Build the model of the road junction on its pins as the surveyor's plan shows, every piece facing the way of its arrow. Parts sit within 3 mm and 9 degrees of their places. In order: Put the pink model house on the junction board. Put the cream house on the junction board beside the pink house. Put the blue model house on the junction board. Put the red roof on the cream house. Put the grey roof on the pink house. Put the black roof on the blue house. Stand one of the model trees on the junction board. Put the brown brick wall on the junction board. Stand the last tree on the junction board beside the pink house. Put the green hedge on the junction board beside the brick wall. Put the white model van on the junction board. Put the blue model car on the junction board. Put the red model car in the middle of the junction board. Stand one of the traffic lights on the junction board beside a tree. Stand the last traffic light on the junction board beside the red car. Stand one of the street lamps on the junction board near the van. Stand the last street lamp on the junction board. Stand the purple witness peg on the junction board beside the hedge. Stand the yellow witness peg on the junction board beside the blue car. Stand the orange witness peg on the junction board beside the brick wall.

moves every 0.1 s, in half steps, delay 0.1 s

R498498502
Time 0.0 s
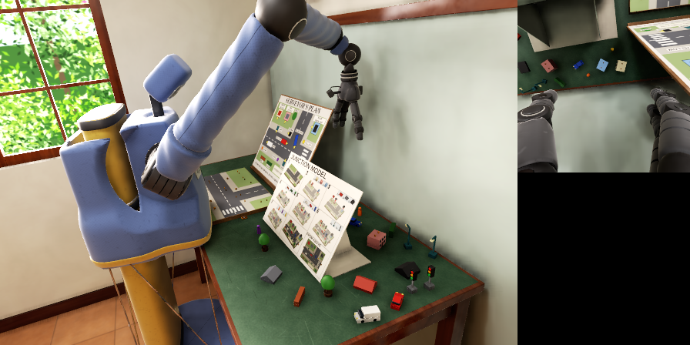C524 R575599541500600500482500598152t500408677i515590678m485590678e509499451

B495499500
B482497501
R492494500 B467493502
B456491502
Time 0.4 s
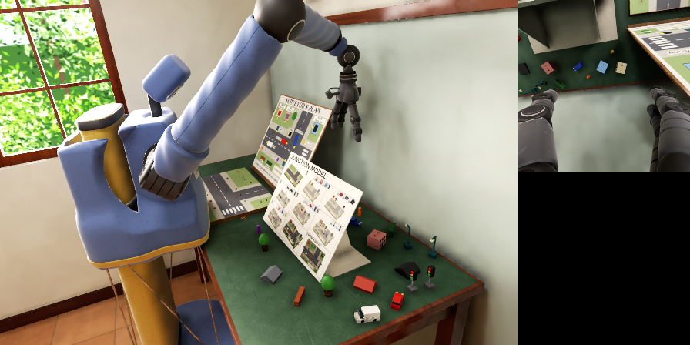C524 R571600540499600500482500598152t500408677i515590678m485590678e507499450

B451490502
B453491501
B463493501
B478496501
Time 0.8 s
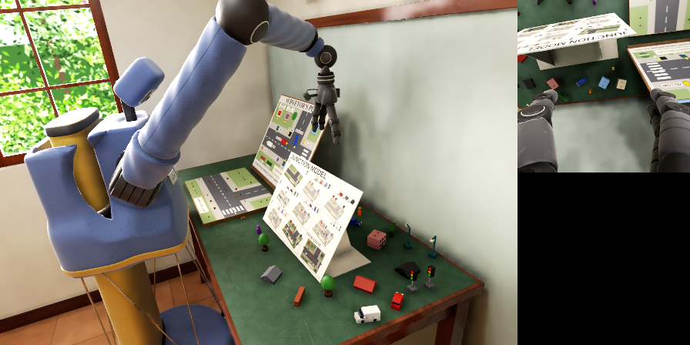C524 R551598533500600501481499598152t500408677i515590678m485590678e489498443

B488499502
B485503504
B472506508
B459508513
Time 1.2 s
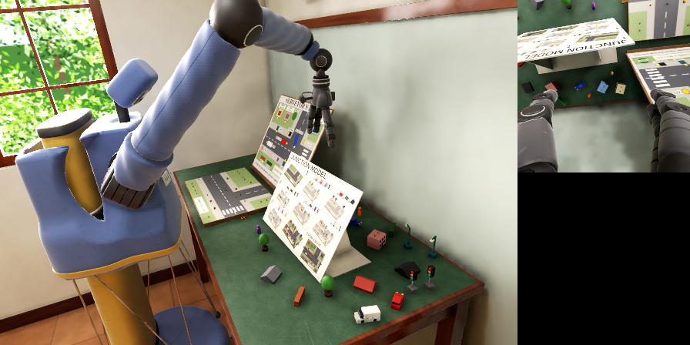C524 R547600534499600500480500598152t500408677i515590678m485590678e483499443

B448510517
B442512518
B440513518
B443512518
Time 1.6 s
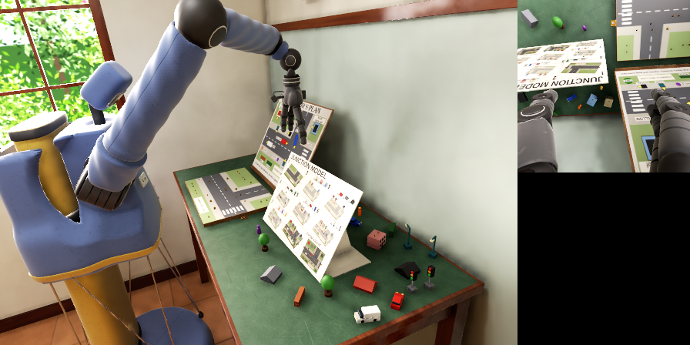C524 R520598542500600500476500597152t500408677i515590678m485590678e464498447

B449511516
B458509513
B470506509
B485503505
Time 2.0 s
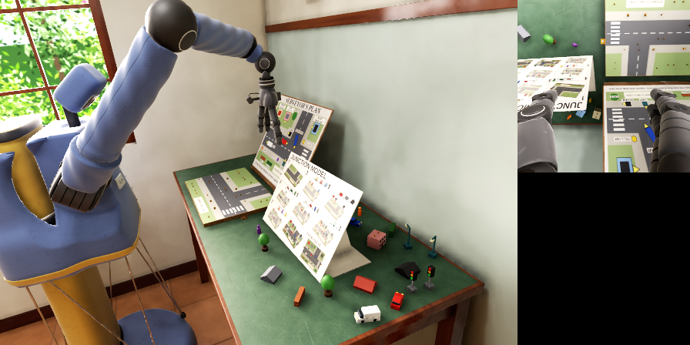C524 R499598549500600500471500596152t500408677i515590678m485590678e446499452

hold
hold
hold
hold
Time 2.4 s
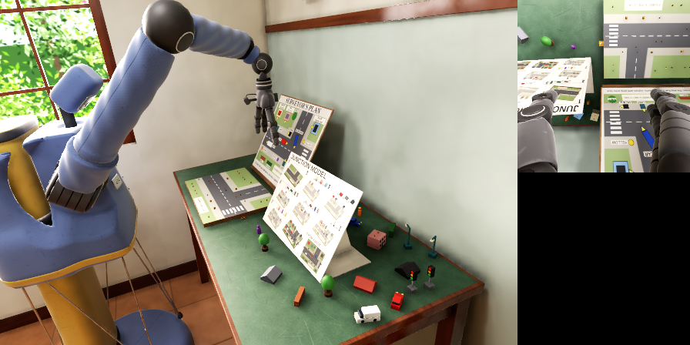C524 R498599550500600500471500596152t500408677i515590678m485590678e443499453

hold
hold
hold
R498498502
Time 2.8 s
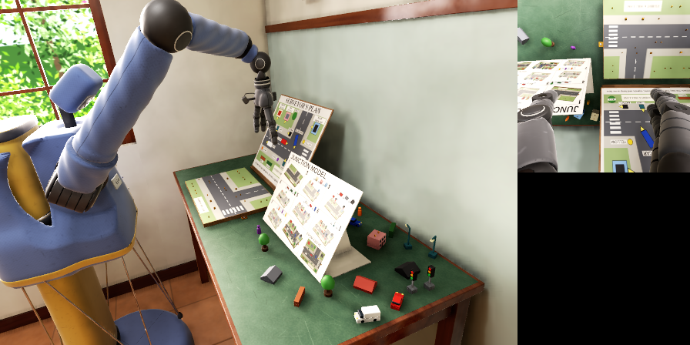C524 R497598550500600500471500596152t500408677i515590678m485590678e442499453

R496492502
R496484502e504490500
R496474502e506478500
R496464502e506468500
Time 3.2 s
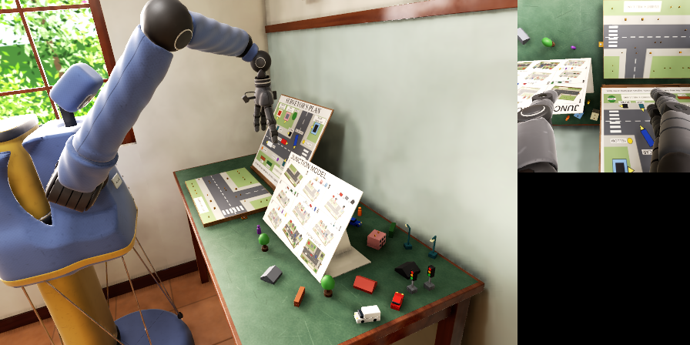C524 R497596550500600500471500596152t500408677i515590678m485590678e442498453

R498456502e504464500
R498446502e500458502
R498444502e500456502
R496446502e502456502
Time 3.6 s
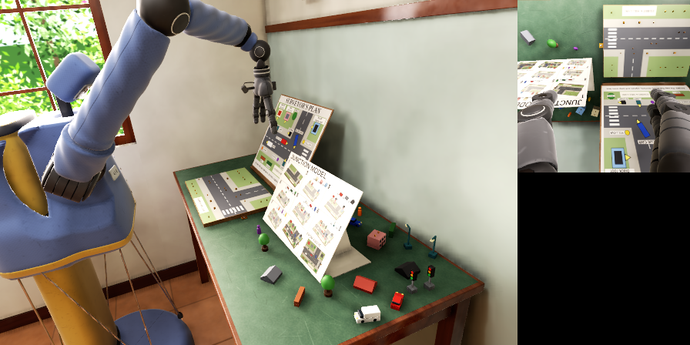C524 R497587550500600501471500596152t500408677i515590678m485590678e442489453

R496452502e504458502
R498454502e504460502
R498454502e504462502
R496456502e504462500
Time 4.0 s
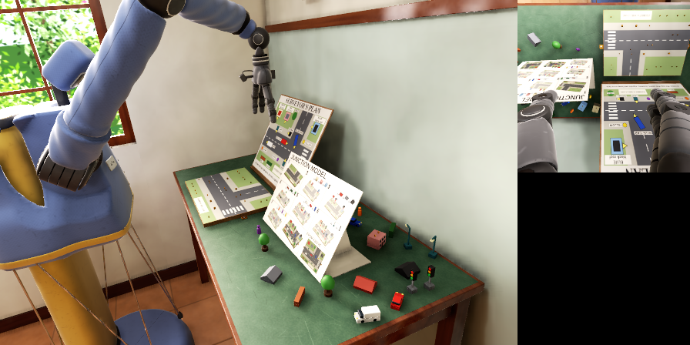C524 R497577550500600500471500596152t500408677i515590678m485590678e442479453

R496458502e506462500
R498456502e506460500
R498454502e506460500
R496452502e504460500
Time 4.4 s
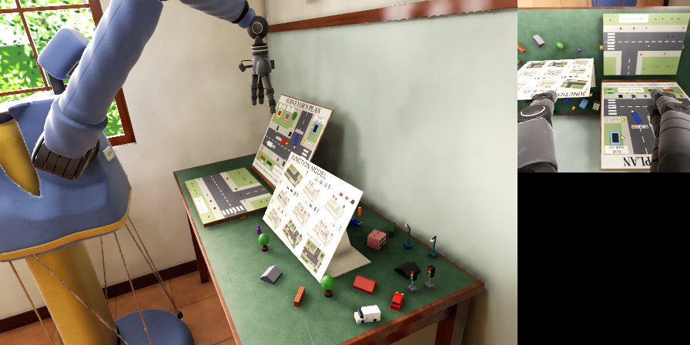C524 R497568550500600500471500596152t500408677i515590678m485590678e442470453

R496452502e504460500
R496454502e504460500
R496454502e504458502
R496454502e504458502
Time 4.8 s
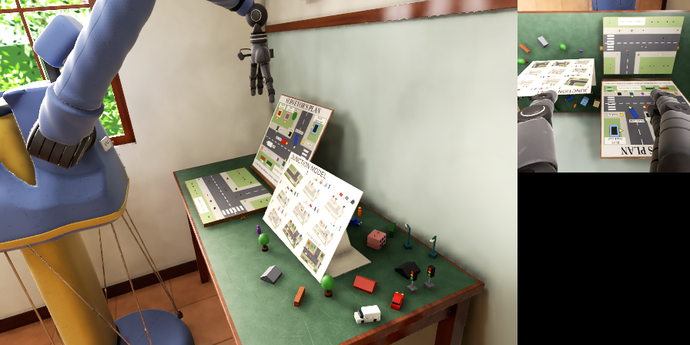C524 R497559550500600500471500596152t500408677i515590678m485590678e442461453

R498452502e504460502
R498454502e504462500
R496458502e504462500
R496460502e506464500
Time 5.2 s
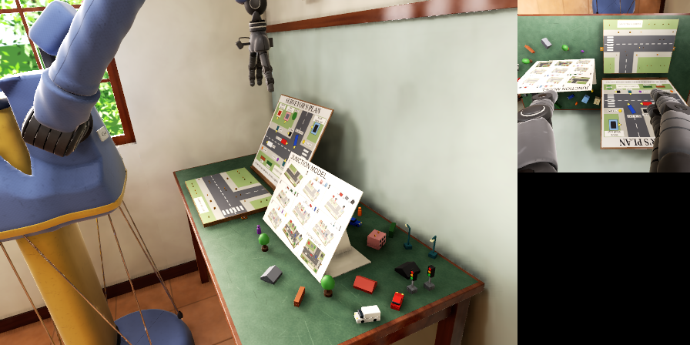C524 R497550550500600501471500596152t500408677i515590678m485590678e442452453

R496464502e508466501
R496476502e510476501
R498486502e508488501
R498494502
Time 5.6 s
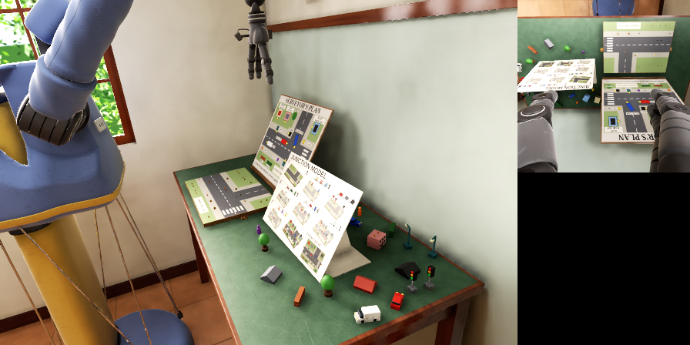C524 R497544550500600500471500596152t500408677i515590678m485590678e443444453

hold
hold
hold
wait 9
R506502500500494500500t500501500i500499500m500499500
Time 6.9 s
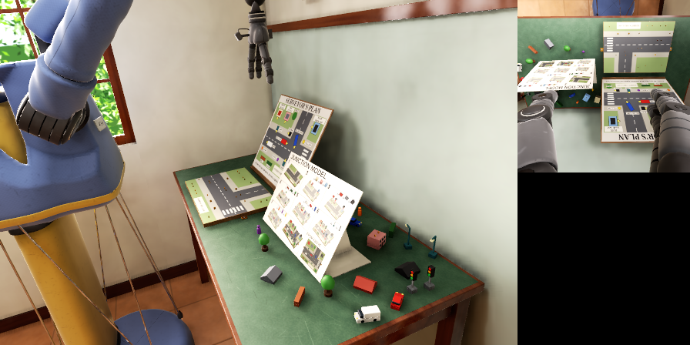C524 R497544550500600500471500596152t500408677i515590678m485590678e443444453

R518510497502488500500t500510500i500490500m500490500
R536520495504480500500t500512500i500488500m500488500
R551526490506470500500t500510499i500489499m500489499
R565538485506462500500t500508499i500490499m500490499
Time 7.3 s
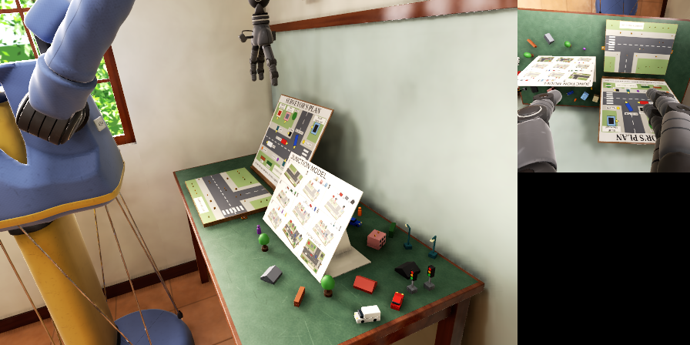C524 R502546549500600502463498593141t500417677i515581679m485581679e445445453

R576548478506456500500t500507500i500489500m500489500
R582552474506454500500t500506500i500488500m500488500e544550495
R584556470506452498500t500506500i500488500m500488500e549558492
R583560464506452496500t500507500i500488500m500488500e553568484
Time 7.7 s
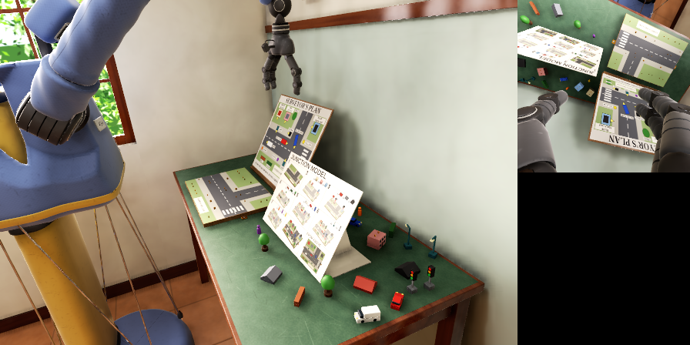C524 R517556545497600505437494577118t500427677i515567678m485567678e451452453

R579562460506452494500t500508500i500488500m500488500e556574480
R577564456506452494500t500509500i500488500m500488500e551572482
R574564453504454494500t500509500i500488500m500488500e541560491
R570566451502456494500t500509500i500495500m500495500e541564491
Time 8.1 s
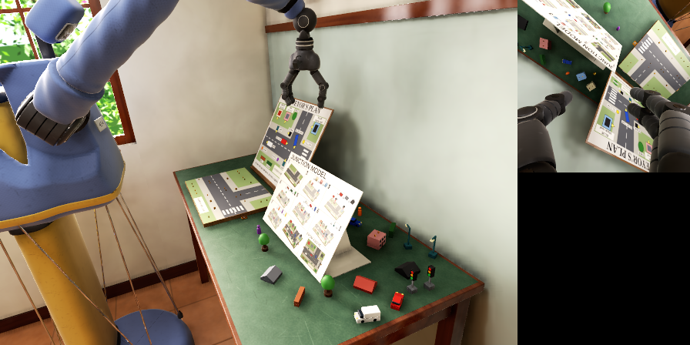C524 R535570536496600509414492550093t500436677i515552678m485552678e461466449

R566566451502456494500t500510500i500495500m500495500e539564491
R564568445502456494500t500509500i500496500m500496500e539568487
R563568440501458492500t500511500i500496500m500496500e533564486
R559568438501458492500t500506499i500494499m500494499e533570484
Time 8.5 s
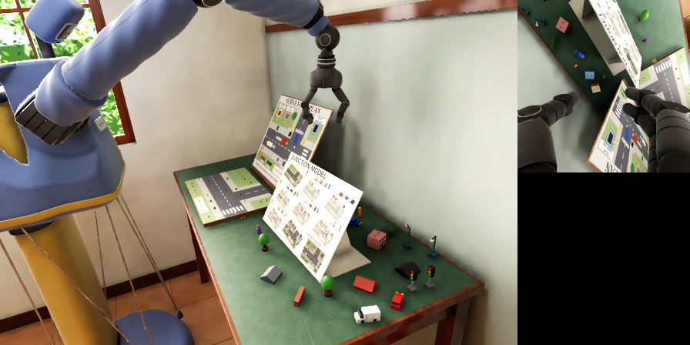C524 R550584525495599510402494519074t500448677i515544678m485544678e469478447

R553568438501458492500t500502500i500499500m500499500e531566488
R549570435498464494500t500505500i500497500m500497500e529570486
R545572435498472496500t500502500i500501500m500501500
R543578435498476496500i500501500m500501500e527570492
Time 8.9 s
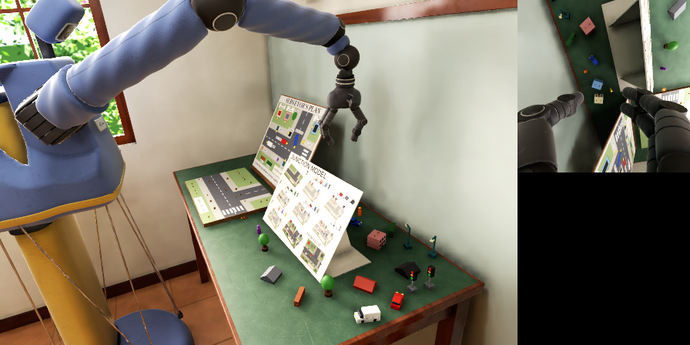C524 R563599512497600509401497490064t500455677i515541678m485541678e474491443

R537580439498476496500e525572492
R530584440496472496500e524570498
R529586440496470496500e524576498
R524588444496470496500e522576498
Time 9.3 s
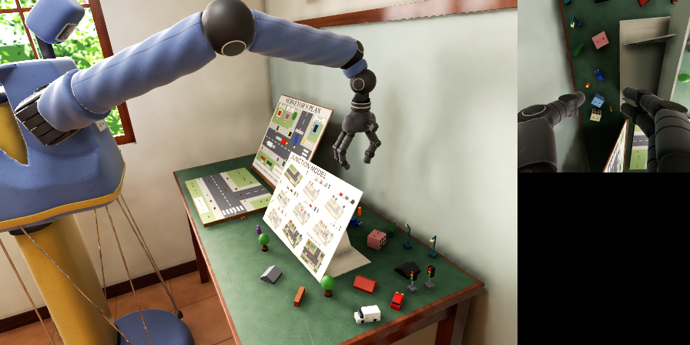C524 R571617498496600507404498471063t500456676i515541678m485541678e479504440

R522592443496468496500e520580497
R518592447496466496500e518578499
R516592449496468496500e516582497
R513588455496470496500e514580501
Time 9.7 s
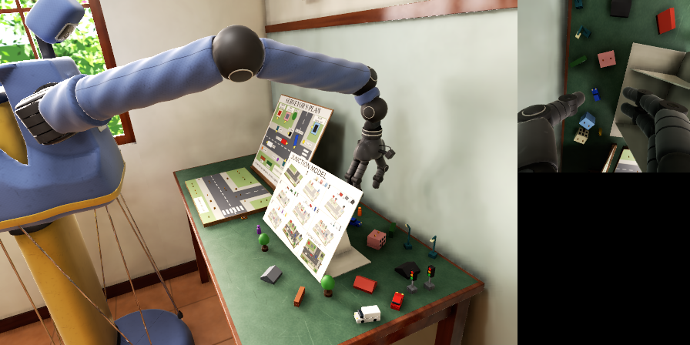C524 R577637485497600504414499449063t500456676i515542678m485542678e482518438

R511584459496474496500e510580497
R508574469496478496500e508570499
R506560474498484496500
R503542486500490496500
